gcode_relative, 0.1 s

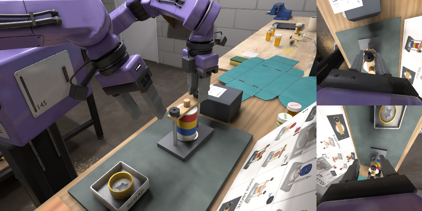R 505 -88 202, 36 19 -91, -93 14 -33, 60. L 571 108 152, 0 0 -100, 77 -63 0, 35. Base. Camera 685 -425 457, -35 77 -54, 92 38 -6

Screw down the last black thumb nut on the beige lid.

T2 G91 G1 X-0.1 Y0.2 Z0.3 A0.0 B0.0 C11.8 S35.2
